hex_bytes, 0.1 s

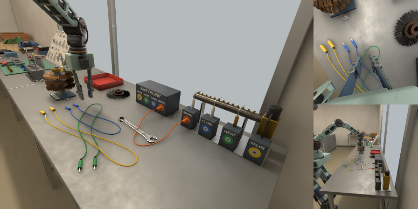R -309 314 699, 1 100 0, 72 0 69, 28. Base. Camera 390, 2 45 89, 100 -5 0

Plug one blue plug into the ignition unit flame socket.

8BC79E82D7FA7F772ECB8800800800
